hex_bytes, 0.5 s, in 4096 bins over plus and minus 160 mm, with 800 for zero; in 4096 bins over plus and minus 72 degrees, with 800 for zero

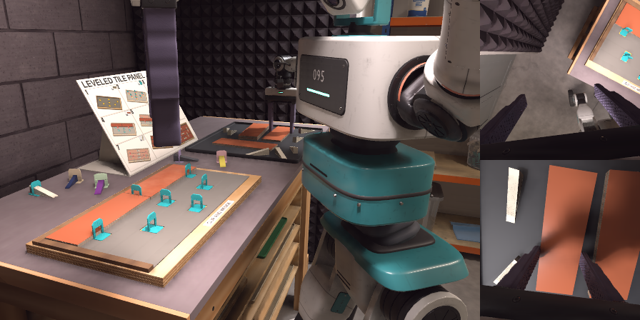R 165 357 1512, 0 100 0, -93 0 36, 75. L -85 84 410, 0 100 0, -24 0 97, 128. Base. Camera 1277, 0 31 95, 100 1 0

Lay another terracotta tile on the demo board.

8058006B18008008007ED800800800800800800000800800800
